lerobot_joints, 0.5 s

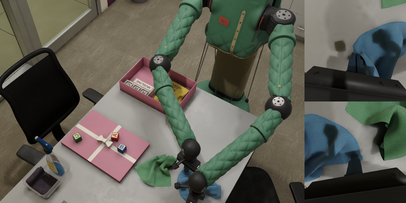R joints 77 -2 -86 52 -104 85 62, 928 197 774, 0 0 -100, -13 -99 0, 0. L joints 85 25 -104 47 98 -75 -59, 1049 304 773, 0 0 -100, -99 -17 0, 2. Torso joints 611. Base. Camera 1670 474 2324, -51 -34 -79, -56 83 1
{"right_j1.pos": 76.7, "right_j2.pos": -2.1, "right_j3.pos": -85.5, "right_j4.pos": 52.0, "right_j5.pos": -103.9, "right_j6.pos": 85.4, "right_j7.pos": 61.7, "right_grip.pos": 0, "left_j1.pos": 85.5, "left_j2.pos": 25.3, "left_j3.pos": -103.8, "left_j4.pos": 46.9, "left_j5.pos": 97.5, "left_j6.pos": -75.3, "left_j7.pos": -58.9, "left_grip.pos": 2, "t1.pos": 611.5, "forward.pos": 0.0, "left.pos": 0.0, "turn_left.pos": 0.0}

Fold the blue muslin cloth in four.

{"right_j1.pos": 77.4, "right_j2.pos": -2.1, "right_j3.pos": -85.2, "right_j4.pos": 52.3, "right_j5.pos": -103.6, "right_j6.pos": 86.2, "right_j7.pos": 62.4, "right_grip.pos": 33, "left_j1.pos": 85.3, "left_j2.pos": 25.3, "left_j3.pos": -103.8, "left_j4.pos": 46.9, "left_j5.pos": 97.5, "left_j6.pos": -75.1, "left_j7.pos": -59.0, "left_grip.pos": 0, "t1.pos": 611.4, "forward.pos": 0.0, "left.pos": 0.2, "turn_left.pos": 0.0}
